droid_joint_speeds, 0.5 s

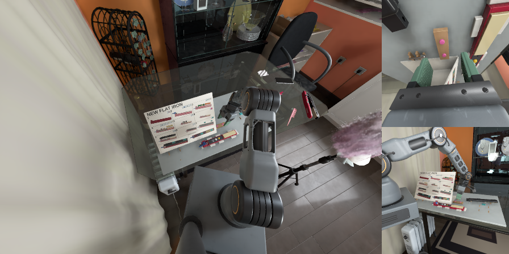R joints -3 62 78 16 52 -138, 563 67 81, -18 20 -96, -77 -64 1, 60. Torso joints 565. Base. Head 12 58. Camera 7 181 828, 52 11 -85, 21 -98 0

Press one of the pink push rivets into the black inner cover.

[0.00, 0.06, -0.05, 0.01, 0.00, -0.02, 0.36, 0.000, 0.000, 0.000, 0.002, 0.00, 0.00]
